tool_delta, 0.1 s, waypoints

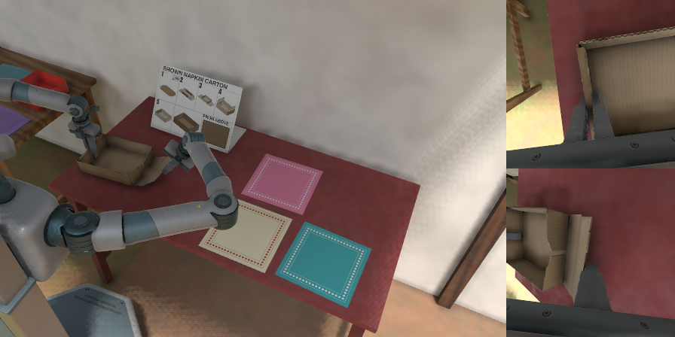R -337 1300 1291, -53 82 21, 77 57 -29, 0. L -678 1332 1423, 2 100 0, 93 -2 -36, 9. Base. Camera 2158, 1 70 71, 100 -2 0

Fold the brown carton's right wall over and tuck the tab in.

R500468488486500500524 L500499500500500500497 B500500500
